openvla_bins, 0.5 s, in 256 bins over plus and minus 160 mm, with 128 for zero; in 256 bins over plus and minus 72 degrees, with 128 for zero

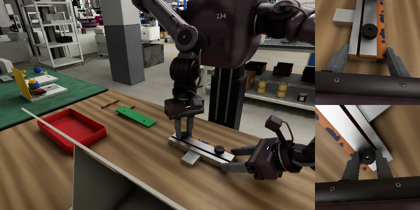R 85 91 604, 5 90 43, -95 18 -25, 26. L 204 150 518, -62 26 74, 65 -36 67, 64. Base. Camera 1240, -5 -90 -43

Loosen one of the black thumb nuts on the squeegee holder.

127 128 128 122 35 83 28 128 128 128 128 128 128 111 128 128 128
